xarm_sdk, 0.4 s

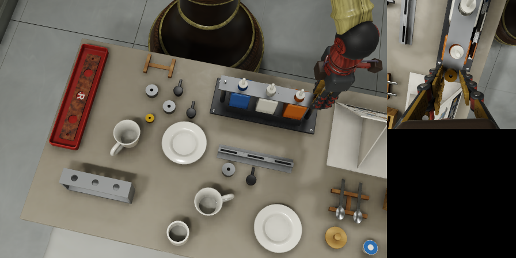R 382 578 151, 0 0 -100, -80 -61 0, 30. Camera 965 582 1221, -29 -19 -94, -57 82 0
arm.set_servo_cartesian([382.2, 577.6, 150.7, 180.0, -0.1, -52.7])
arm.set_gripper_position(192)

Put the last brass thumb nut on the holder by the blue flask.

arm.set_servo_cartesian([384.1, 575.2, 187.9, 180.0, -0.1, -49.9])
